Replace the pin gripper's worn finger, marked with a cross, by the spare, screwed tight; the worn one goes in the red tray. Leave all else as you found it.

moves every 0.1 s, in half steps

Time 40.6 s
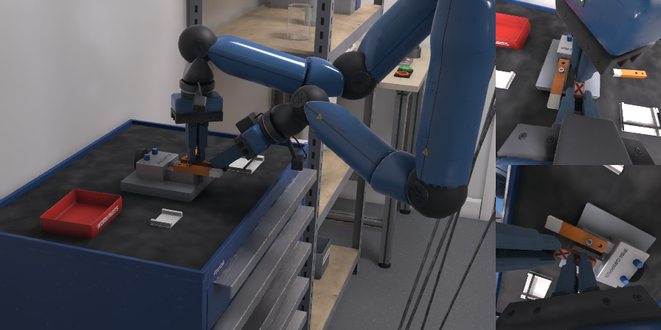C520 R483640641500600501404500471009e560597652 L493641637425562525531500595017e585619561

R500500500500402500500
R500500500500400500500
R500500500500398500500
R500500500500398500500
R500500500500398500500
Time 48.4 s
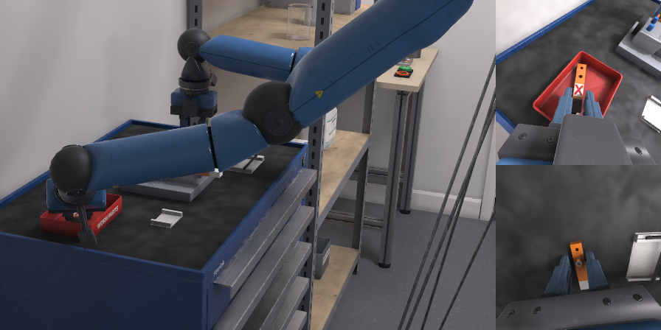C520 R479651685500600499598500482028e558594672 L433649591485565575598500519023e518588553

R503516499 L502456501
R500508500 L502454501
R500502500 L502470501
L500488500
hold
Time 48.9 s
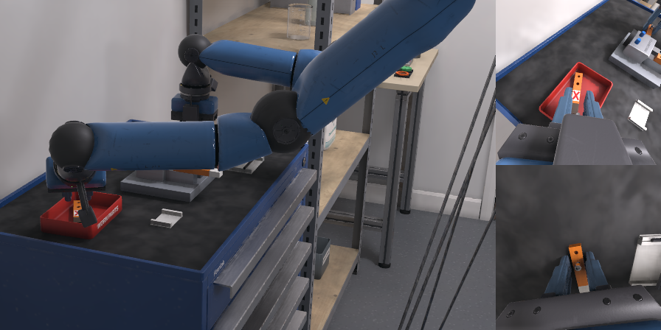C520 R479654684500600499598500482028e558595672 L433640591485565575598500519023e520591553

hold
hold
hold
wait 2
L503498499
hold
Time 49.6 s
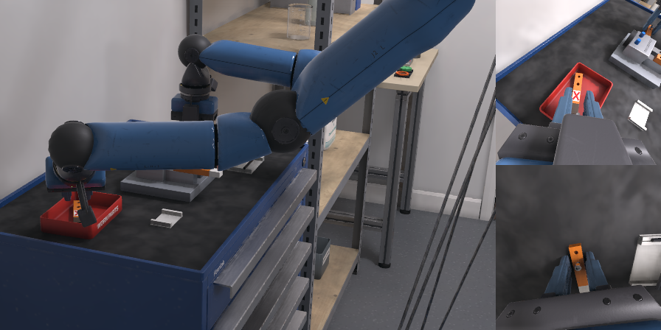C520 R479654684500600499598500482028e558595672 L433639590485565575598500519023e520591553

hold
hold
R500500500500498500472 L500498500500500500503
hold
hold
hold
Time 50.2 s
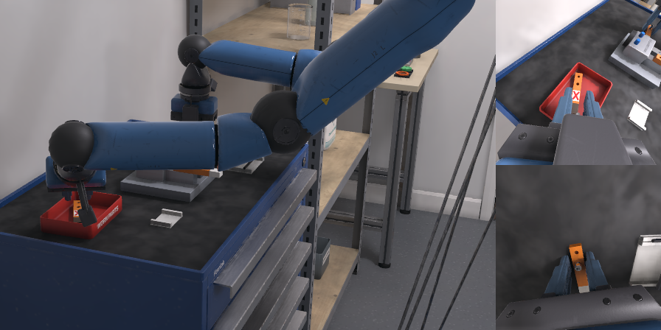C520 R479654684500600499599500483025e558595672 L433639590485565575598500519026e520591553

hold
hold
hold
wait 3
L508500506500498500500
L520498513498492499500
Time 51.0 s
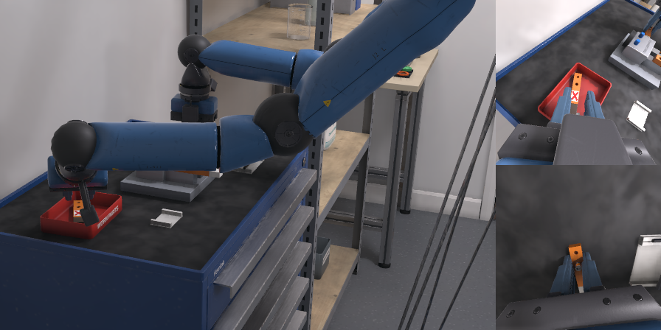C520 R479654684500600499599500483017e558595672 L434639591484565575598500521026e521592553

L536496522497484498500
L552492533496478499500
R502498501 L564492541496474499500
R502486501 L576490549497468498500
R502470501 L587488554498464499500
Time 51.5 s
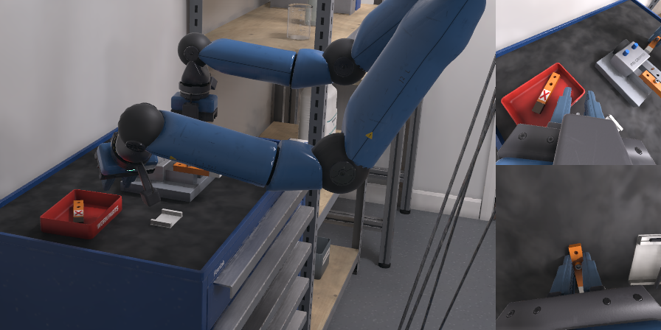C520 R479653684500600499599500483017e558595672 L448638600470568567591500541026e545609560

R502468494500496500500 L594488557497460501500
R502474487500490500500 L598486559499458502500
R502474465500468500500 L599486560502458501500
R505468438500442500500 L601488558502460501500
R508462414500420500500 L599486557502460504500
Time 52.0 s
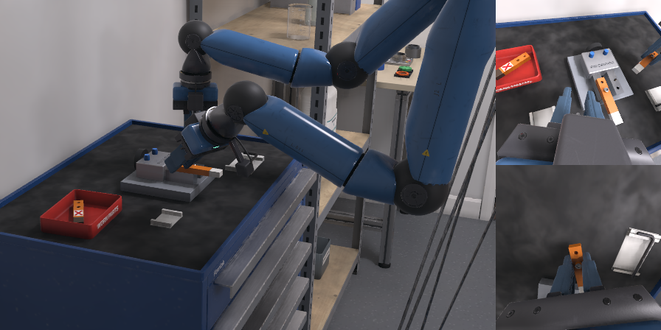C520 R480644675500600499599500516017e559596668 L477634618444568547565501576026e578619562

R508456399500408500500 L597486556504458505500
R507454394500402500500 L596486555506458506500
R506454395500402500500 L594484554507460507500
R505458404501410503500 L578488545506468506500
R504466418499422504500 L554492534505478503500
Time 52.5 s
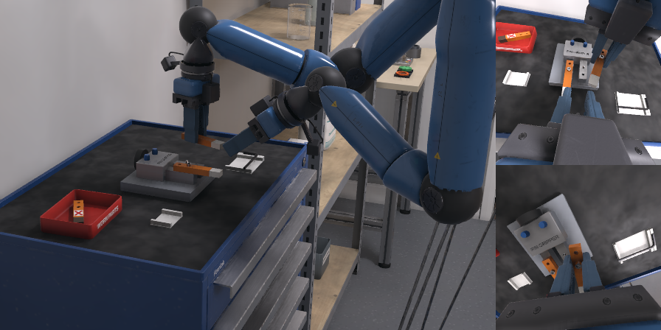C520 R482633649499600500556500583017e559596656 L500630631428563528537501593026e589619555

R505490443499444502500 L530496520503488502500
R503516471499472497500 L512498508502494501500
R502526489499490494500
R499520497
hold
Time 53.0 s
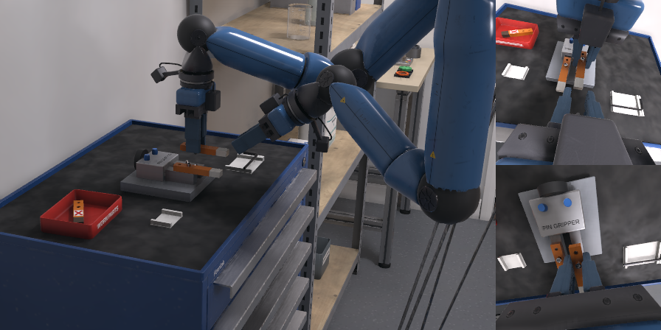C520 R482635641501600499531500595017e559596653 L504630634425562525531500595026e589619556

R502502501
hold
hold
hold
R500512500 L493510503
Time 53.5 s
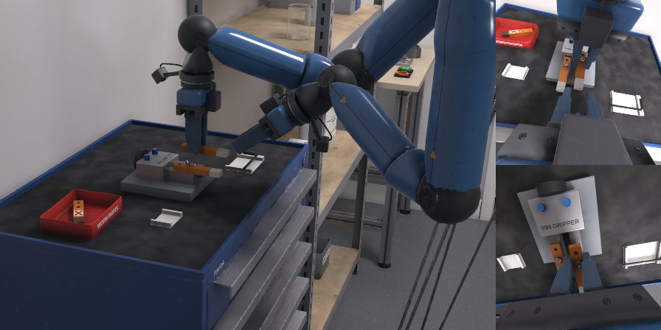C520 R483636641500600499532501595017e559596653 L504629634425562525531500595026e589619556

R500526500 L484522506
R500528500 L473532508
R500524500 L466538511
R500518500 L465534513
R502512501 L471526511
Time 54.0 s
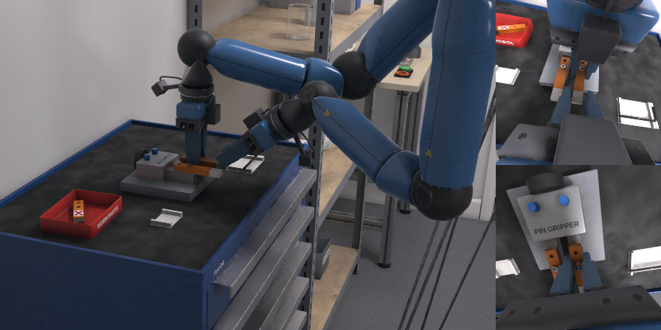C520 R483643641501600499532500595017e560597653 L495639637425562525531500595026e586619559

R500506500 L480516508
L489510502
hold
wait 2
L500500500500500500474
L501500503
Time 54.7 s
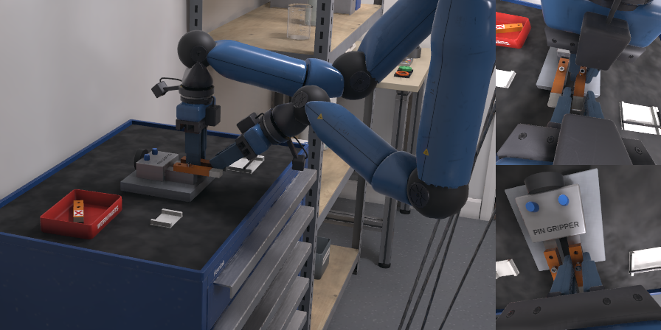C520 R483643641501600499532500595017e560597653 L493641637425562525532500595026e585619561

hold
hold
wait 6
R500500500500500500514
R500500500500500500505
hold
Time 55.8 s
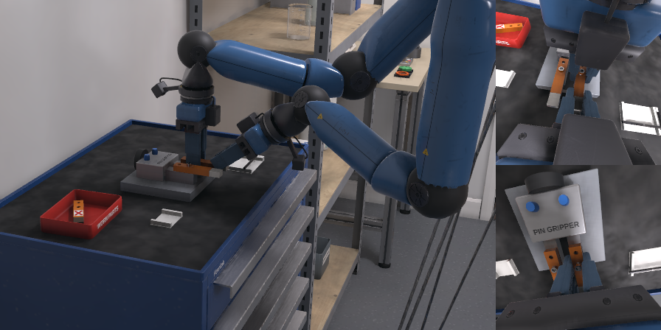C520 R483643641501600499531500595017e560597653 L493641637425562525531500595017e585619561

hold
hold
hold
hold
hold
R500496500
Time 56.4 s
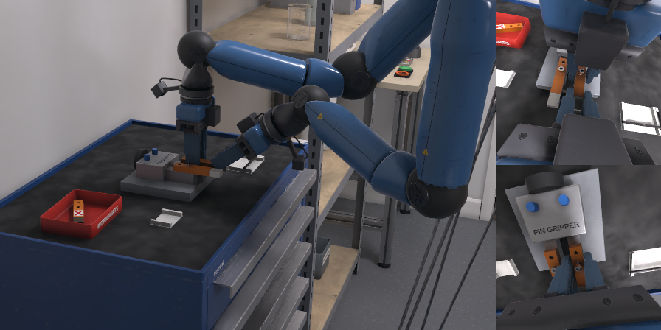C520 R482643641501600499532500595022e560597653 L493641637425562525531500595017e585619561

R502490501
R503486499
R501486498
R500490500
hold
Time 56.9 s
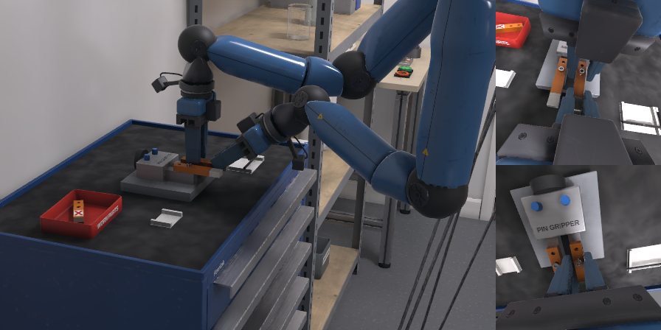C520 R483640641500600499532500595022e560597653 L493641637425562525531500595017e585619561

hold
hold
R500500500500500500477
hold
hold
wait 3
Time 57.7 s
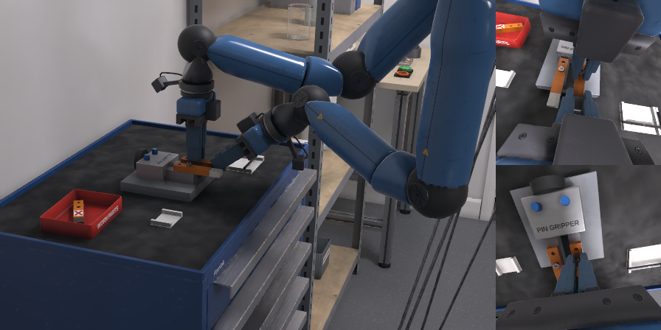C520 R483640641501600499532500595009e560597653 L493641637425562525531500595017e585619561

R500500500500524500500
R501500498500566500500
R501500498500594500500
R501500498500604500500
R501500498500604500500
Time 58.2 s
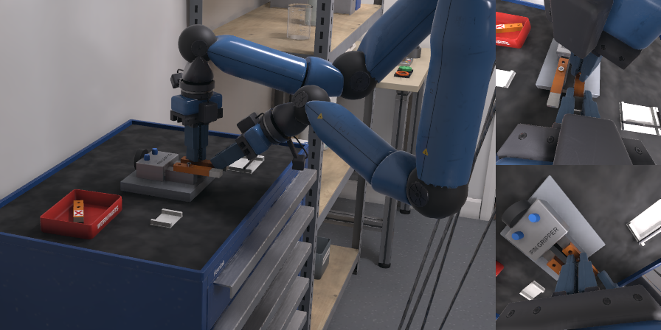C520 R483640641500600499575500566009e560597653 L493641637425562525531500595017e585619561

R500500500500604500500
R500500500500604500500
R500500500500604500500
R500500500500606500500
R500500500500606500500
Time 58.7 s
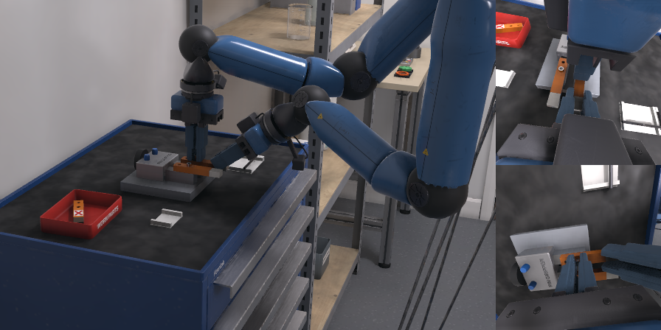C520 R483640641500600500593500463009e560597653 L493641637425562525531500595017e585619561

R500500500500604500500
R500500500500604500500
R500500500500604500500
R500500500500604500500
R500500500500604500500
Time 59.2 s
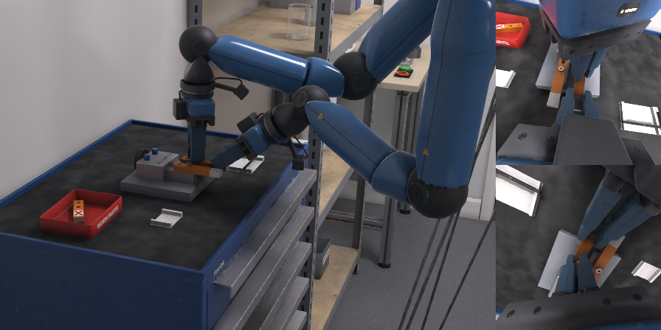C520 R483640641500600500520500402009e560597653 L493641637425562525531500595017e585619561

R500500500500606500500
R500500500500606500500
R500500500500604500500
R500500500500604500500
R500500500500604500500
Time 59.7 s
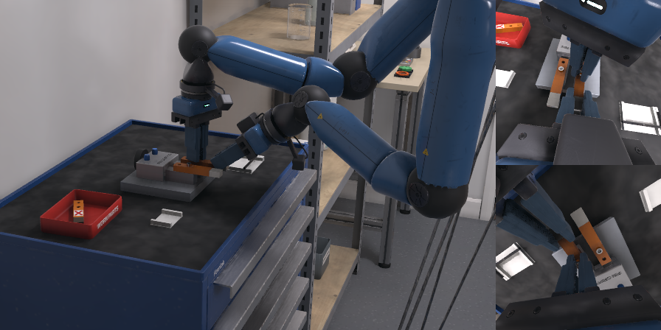C520 R483640641500600501428500430009e560597652 L493641637425562525531500595017e585619561

R500500500500604500500
R500500500500606500500
R500500500500606500500
R500500500500604500500
R500500500500604500500
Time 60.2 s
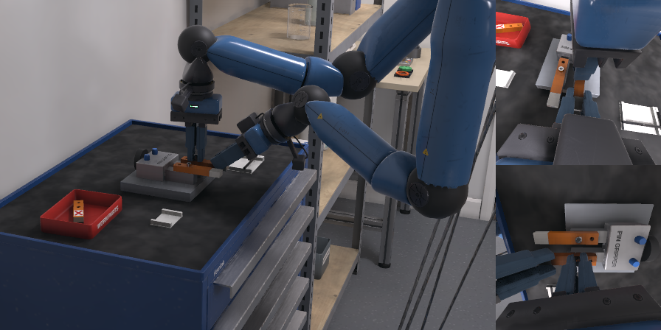C520 R483640641501600500401500513009e560597652 L493641637425562525531500595017e585619561

R500500500500604500500
R500500500500604500500
R500500500500606500500
R500500500500582500500
R500500500500538500500
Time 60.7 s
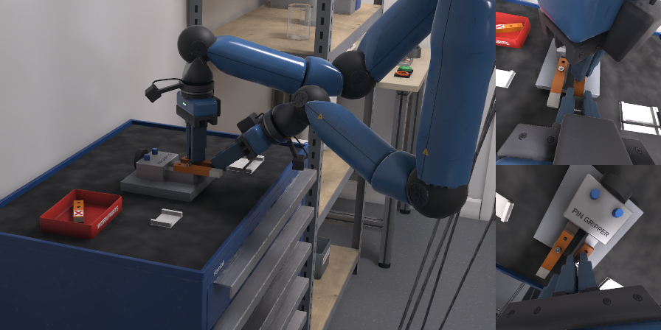C520 R483640641501600500460500592009e560597653 L493641637425562525531500595017e585619561

hold
hold
R500500500500496500514
R500500500500484500507
R500500500500448500500
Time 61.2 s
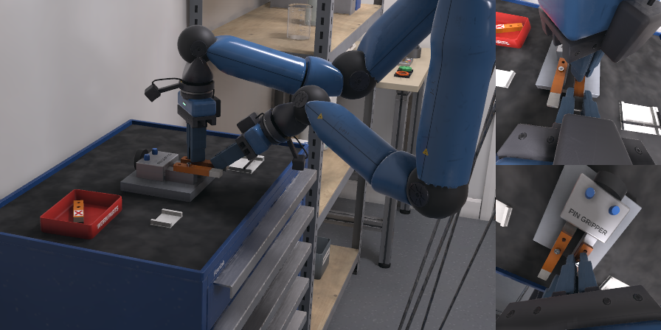C520 R483640641501600500458500591014e560597653 L493641637425562525531500595017e585619561

R502500501500412500500
R500500500500394500500
R500500500500392500500
R501500498500392500500
R500500500500390500500
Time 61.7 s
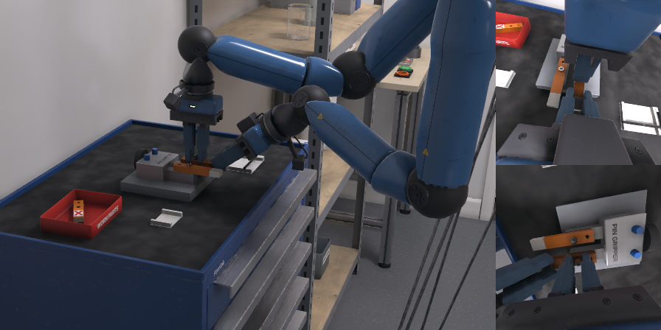C520 R483640641500600500405500530016e560597652 L493641637425562525531500595017e585619561

R500500500500390500500
R500500500500392500500
R502498501500392500500
R502498501500390500500
R500500500500390500500
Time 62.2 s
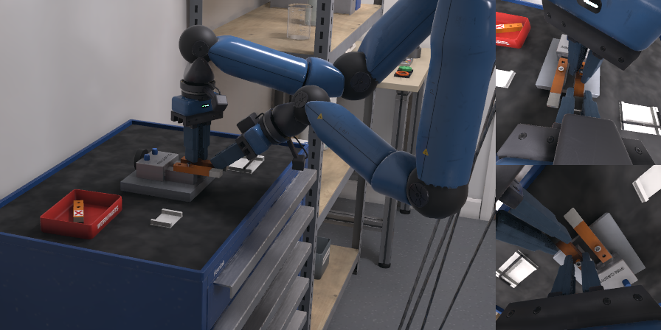C520 R483640641500600500434500425016e560597652 L493641637425562525531500595017e585619561

R500500500500392500500
R500498500500392500500
R500498500500392500500
R500500500500392500500
R500500500500392500500
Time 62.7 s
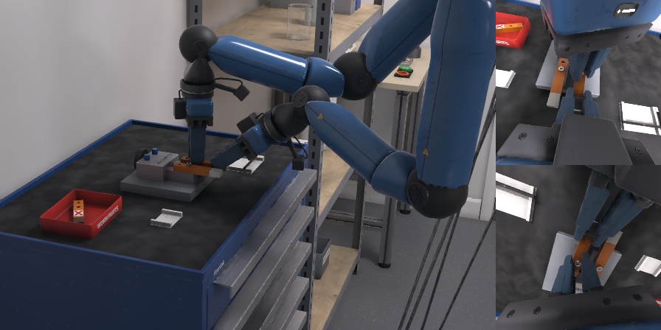C520 R483640641500600500530500405016e561597653 L493641637425562525531500595017e585619561

R500500500500390500500
R500498500500392500500
R500498500500392500500
R500500500500392500500
R500500500500390500500
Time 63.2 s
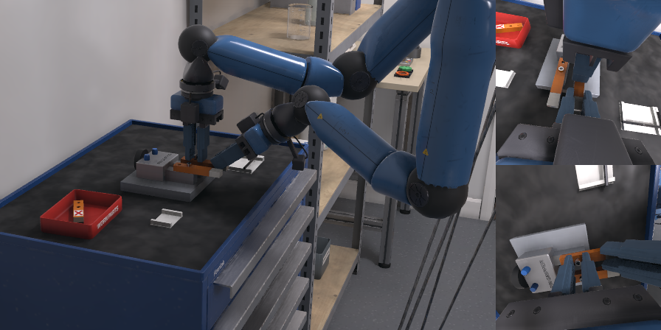C520 R483640641500600499597500477016e560597653 L493641637425562525531500595017e585619561

R500498500502390501500
R502498501502392501500
R502500501500392500500
R500500500500392500500
R500500500500392500500
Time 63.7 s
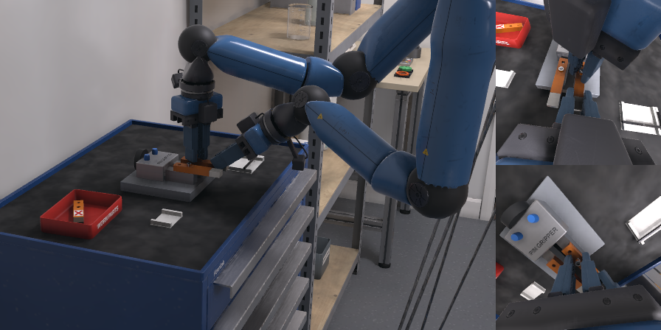C520 R483640641500600500569500572016e560597653 L493641637425562525531500595017e585619561

R500500500500390500500
R500498500500398500500
R500498500500438500500
R500500500500478500500
hold
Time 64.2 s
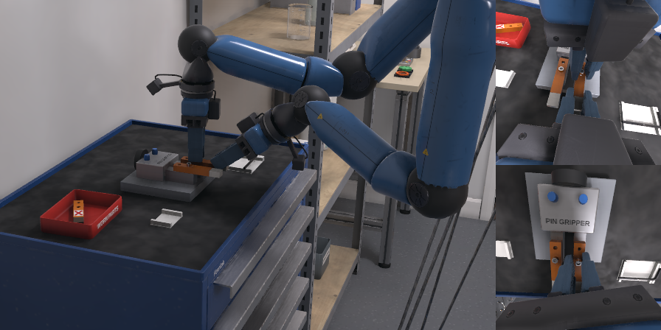C520 R483640641500600500507500600016e560597652 L493641637425562525531500595017e585619561

hold
R500498500500506500484
R500498500500516500500
R500500500500552500500
R501500498500590500500
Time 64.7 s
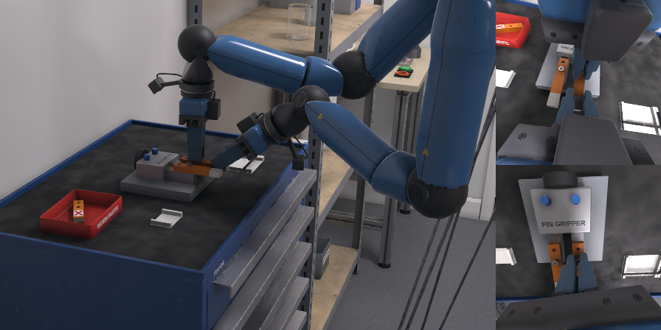C520 R483640641500600500525500597008e560597652 L493641637425562525531500595017e585619561

R501500498500606500500
R501500498499608502500
R501500498499608502500
R501500498498608499500
R500500500498608499500
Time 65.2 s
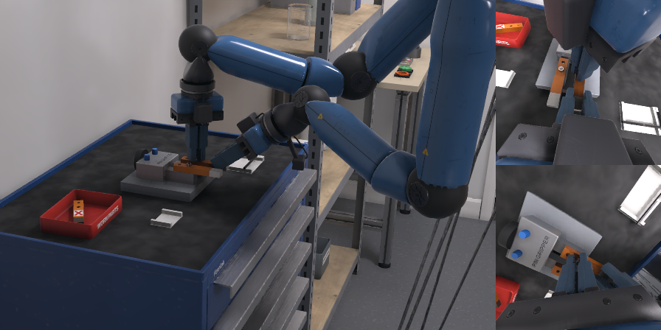C520 R483640641500600500596500529008e560597653 L493641637425562525531500595017e585619561

R500500500500608500500
R500500500500610500500
R500500500500610500500
R500500500500608500500
R500500500500608500500
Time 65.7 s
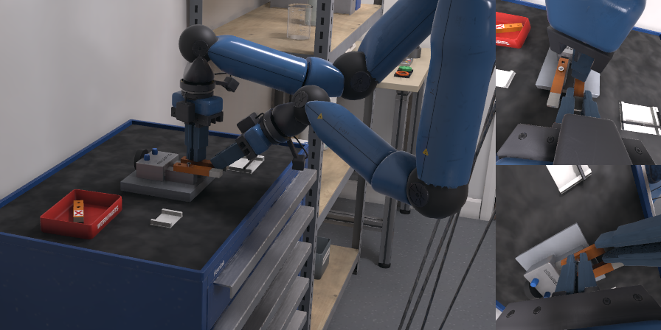C520 R483640641500600500574500432008e560597653 L493641637425562525531500595017e585619561

R500500500500608500500
R500500500500608500500
R500500500500610500500
R500500500500610500500
R500500500500608500500
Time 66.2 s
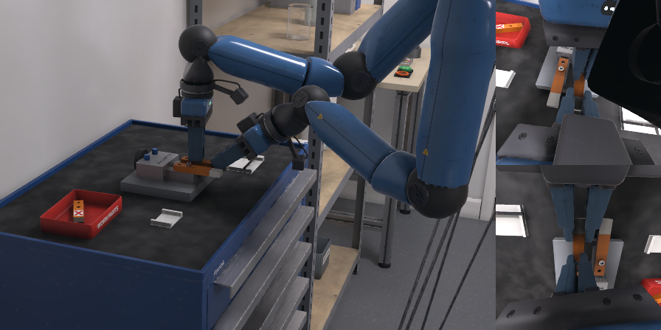C520 R483640641500600500489500401008e560597652 L493641637425562525531500595017e585619561

R500500500500608500500
R500500500500610500500
R500500500500608500500
R500500500500608500500
R500500500500608500500
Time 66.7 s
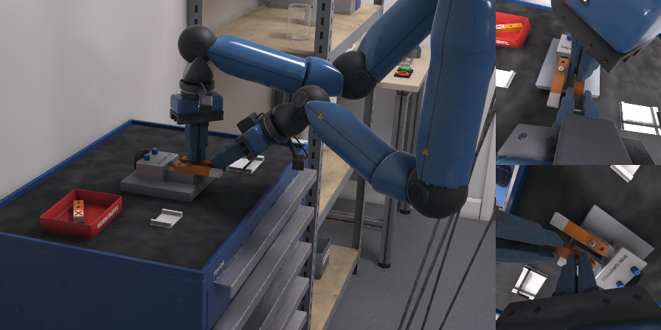C520 R483640641500600500405500468008e560597652 L493641637425562525531500595017e585619561

R500500500500610500500
R500500500500610500500
R500502500500608500500
R500502500500608500500
R500502500500608500500
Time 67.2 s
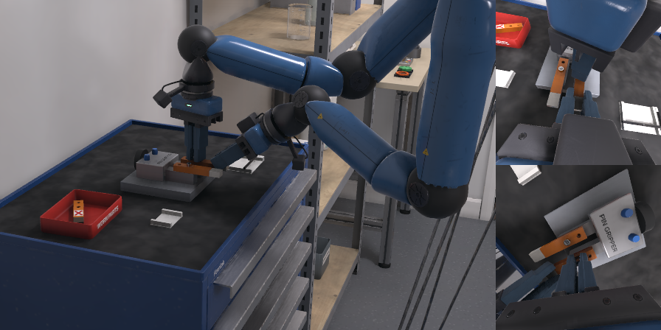C520 R483640641501600500424500565008e560597653 L493641637425562525531500595017e585619561

R500502500500602500500
R502502501500564500500
hold
hold
hold
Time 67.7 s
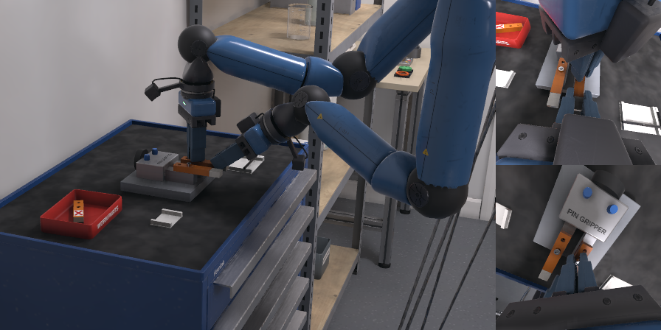C520 R483640641500600500464500593008e560597653 L493641637425562525531500595017e585619561

R500500500500496500514
R500500500500484500508
R500500500500446500500
R500500500502410501500
R500500500502394501500
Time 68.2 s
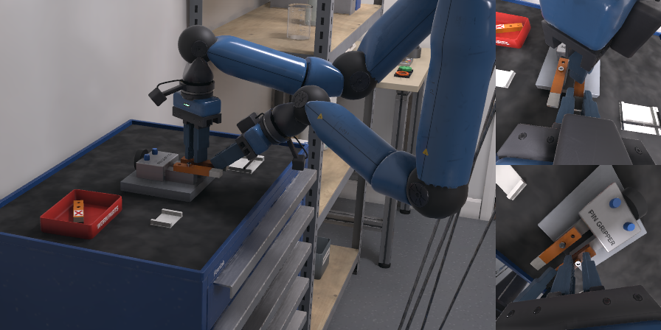C520 R483640641500600500431500573017e560597652 L493641637425562525531500595017e585619561

R503500499500392500500
R502500501500392500500
R500500500500392500500
R500498500500390500500
R500498500500390500500
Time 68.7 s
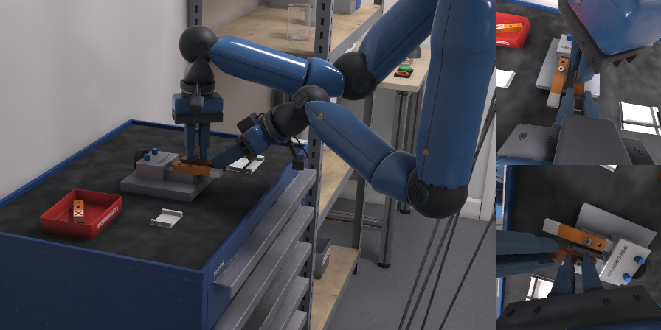C520 R483640641500600500405500468016e561597652 L493641637425562525531500595017e585619561

R500500500500392500500
R500500500500392500500
R500500500500392500500
R500500500500392500500
R500500500500392500500
